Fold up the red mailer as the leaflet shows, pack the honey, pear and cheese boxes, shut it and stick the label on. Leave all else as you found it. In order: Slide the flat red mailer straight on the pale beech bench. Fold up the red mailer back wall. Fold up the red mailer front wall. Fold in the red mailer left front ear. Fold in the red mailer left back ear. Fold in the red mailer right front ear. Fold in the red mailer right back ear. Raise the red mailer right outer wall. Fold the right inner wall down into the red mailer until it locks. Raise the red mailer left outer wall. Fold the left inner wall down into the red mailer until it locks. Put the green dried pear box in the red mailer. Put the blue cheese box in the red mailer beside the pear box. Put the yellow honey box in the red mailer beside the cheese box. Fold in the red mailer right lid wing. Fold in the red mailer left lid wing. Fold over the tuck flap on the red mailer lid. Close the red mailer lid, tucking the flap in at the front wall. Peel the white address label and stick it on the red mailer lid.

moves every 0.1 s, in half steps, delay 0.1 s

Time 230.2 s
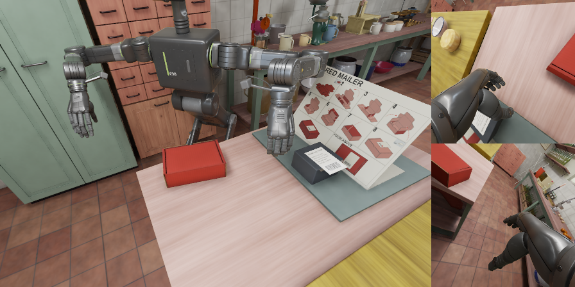C538 R374620433502600492527492404096t515488623i521606624m504606625r488607622l472601604e329579529 L546612389503593538507462592058t515489624i521417625m504417625r487416622l473414609e590573457

L645496460520458503500
L645494458520458503500
L641496460520460501500
Re498500500 L620496465516466501500e473480450
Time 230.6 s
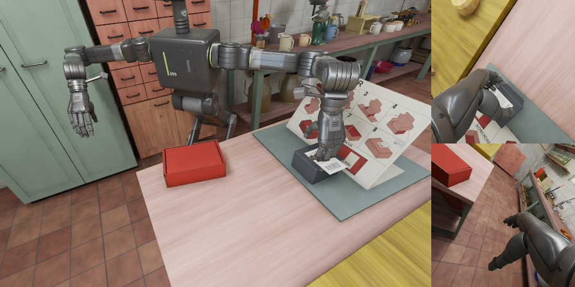C538 R374620433502600492527492404096t515488623i521606624m504606625r488607622l472601604e329579529 L576611382487586550483449584058t515489624i521417625m504417625r487416622l473414609e589573455

L598496472514472501500
L586490475510476499500
L561494484508482498500
L527496490504492498500
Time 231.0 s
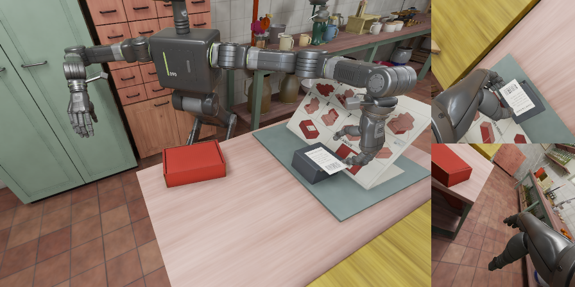C538 R374620433502600492527492404096t515488623i521606624m504606625r488607622l472601604e329579529 L596610377475580554468440573058t515489624i521417625m504416625r487416622l473414609e583569444

hold
hold
hold
hold
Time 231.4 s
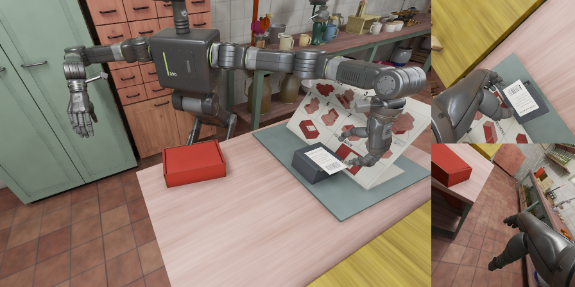C538 R374620433502600492527492404096t515488623i521606624m504606625r488607622l472601604e329579529 L597610376474580555466440572058t515489624i521417625m504417625r487416622l473414609e580568440

hold
L496496502
L494496502
hold
hold
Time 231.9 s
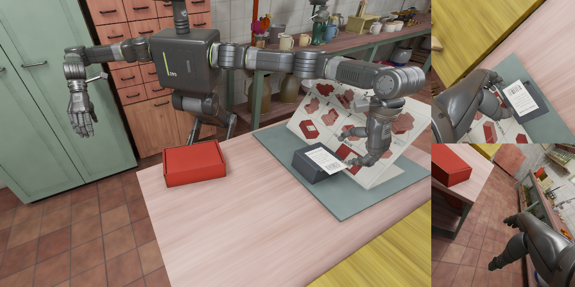C538 R374620433502600492527492404096t515488623i521606624m504606625r488607622l472601604e329579529 L597610376474580555466440572058t515489624i521417625m504417625r487416622l473414609e580568441

hold
Li500499500
Lt500504501i499495501m500509498r500504499
Lt500512501i497487501m500526485r500519492l502513500
Lt500518500i495485500m501535467r502540471l505536490
Lt501518498i496487498m502529455r502537454l506546466
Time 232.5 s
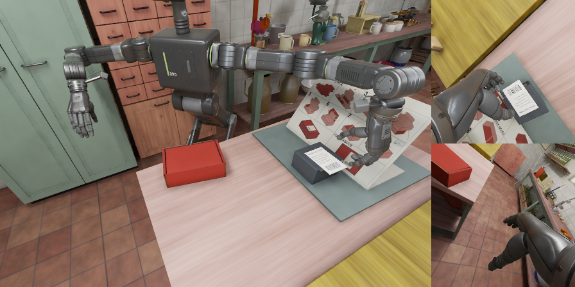C538 R374620433502600492527492404096t515488623i521606624m504606625r488607622l472601604e329579529 L597610376474580554466440572061t515497625i519407626m504435616r487429617l474422609e580568441

L498496502i497490498m502514470r502521455l504530456
Lm501504486r501505474l501510465
Lm500501494l500500483
Lm500500495
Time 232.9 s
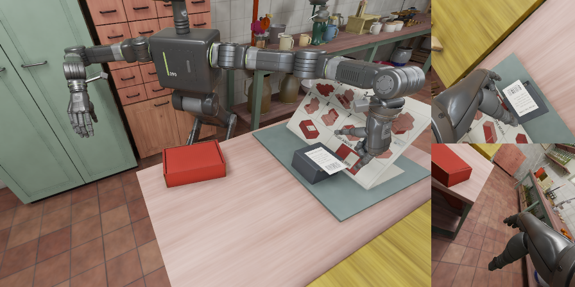C538 R374620433502600492527492404096t515488623i521606624m504606625r488607622l472601604e329579529 L597610376474580555466440572071t515512623i515395624m506457579r490460568l478461565e580568441

Lr500500498l501500496
Ll501500498
Lr500500499
hold
L498500500t500495501i500512502
L498508496t500489501i500518502
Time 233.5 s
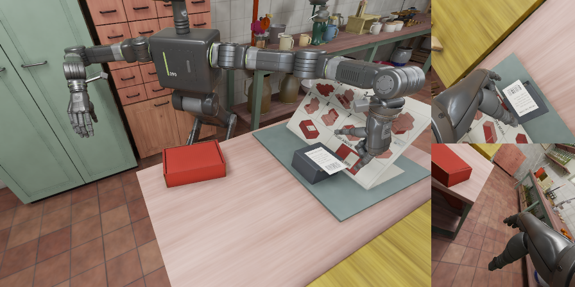C538 R374620433502600492527492404096t515488623i521606624m504606625r488607622l472601604e329579529 L597610376474580554466440572072t515512623i515394623m506456574r490460566l479461560e580568441

L496514494t500488501i500516501
L496518494t500487500i500512500
L496522496t500488500i500512500
L496526496t500487500i500512500
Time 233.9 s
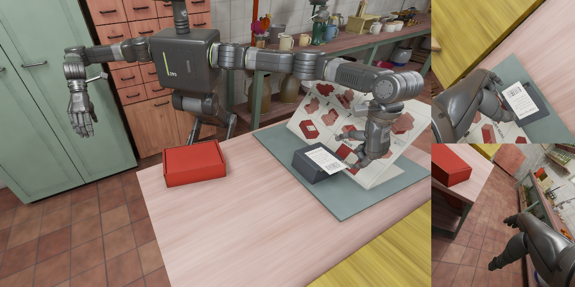C538 R374620433502600492527492404096t515488623i521606624m504606625r488607622l472601604e329579529 L597613375474580555466440572049t516499624i515413625m506456574r490460566l479461560e579568440

L498528498t500487500i500512500
L498530500t500489500i500512500
L498532500t499490500i500512500
L498536500t500491500i500505500
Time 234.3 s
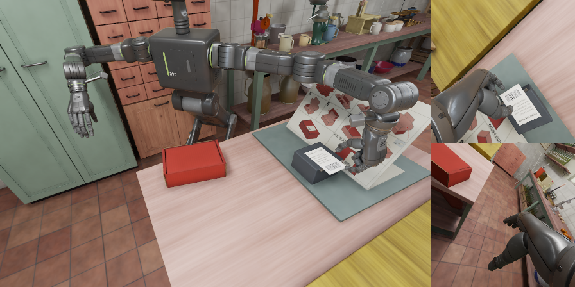C538 R374620433502600492527492404096t515488623i521606624m504606625r488607622l472601604e329579529 L597619374474580555466440572026t516484624i515428626m506457574r490460566l479461560e579570440

L498540502t500490500i500505500
L498540504t500499499i500504499
L495532514t501491497i502514496m500500498r500499498l500499498
L486516527t500497500i500501500m500500501r500499500l500499500
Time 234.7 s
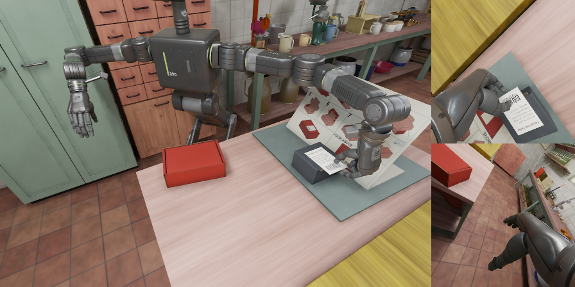C538 R374620433502600492527492404096t515488623i521606624m504606625r488607622l472601604e329579529 L596628374474580555466440572012t515474624i515436625m506457574r490460566l479461560e580573440

L484502533t499498501m500500501r500500501
Lt499500502m500500501l500500501
L496496506500502500500t500496499i500503499r500501500
Lt500498500i500499500
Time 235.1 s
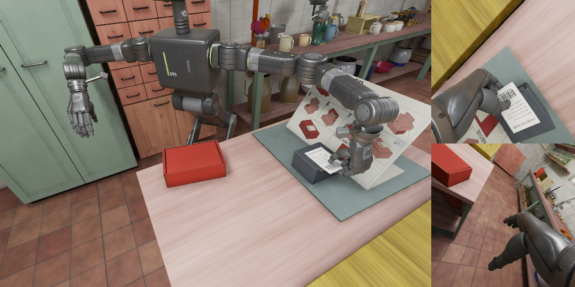C538 R375620433502600492527492404096t515488623i521606624m504606625r488607622l472601604e329579529 L594630379474580554466440572009t515471624i516438625m506457575r490460566l479461560e585574447

L498498500
Lt500499501i500500501
L500494500t500496500i500503500r500499500
L500492498t500495500i500504500
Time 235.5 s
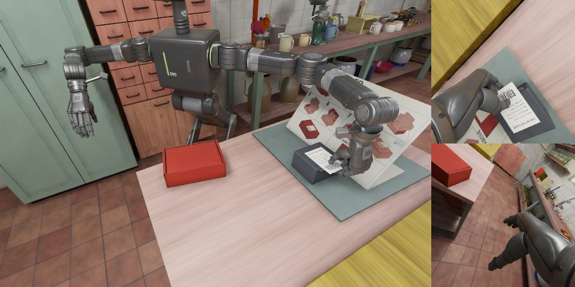C538 R374620433502600492527492404096t515488623i521606624m504606625r488607622l472601604e329579529 L594630378475580555467440572006t515469624i516438625m506457574r490460566l478461560e584574446

L500492496t500495500i501505500
L500494496t500495500
L500494496t500500499i501505500
L500492496i500505500
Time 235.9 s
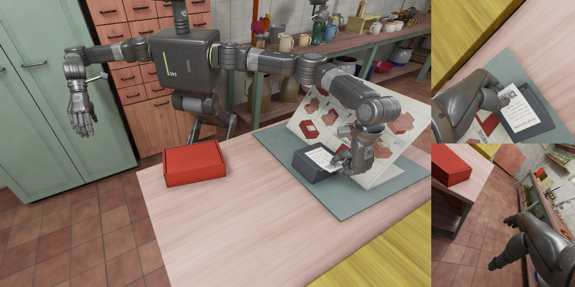C538 R374620433502600492527492404096t515488623i521606624m504606625r488607622l472601604e329579529 L595629378475580555467440572000t515465625i516443626m506457574r490460566l478461560e584573445

L500492496t500496499i500502499
Lt500491498i500505497m500500498r500500499l500500499
L498494500t501487497i502508496m500500497r500500497l501500497
L498492502t501487496i501508496m500500497
